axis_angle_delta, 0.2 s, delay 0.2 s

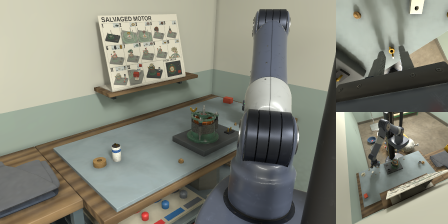R 194 -554 36, 0 0 -100, -65 -76 0, 32. Base. Camera -24 585 514, 46 -82 -35, -87 -49 0

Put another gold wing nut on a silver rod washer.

position: 0.0 0.0 -1.0; rotation: -0.91 -0.32 -0.25 0.1
base: 0.0 0.0 0.0
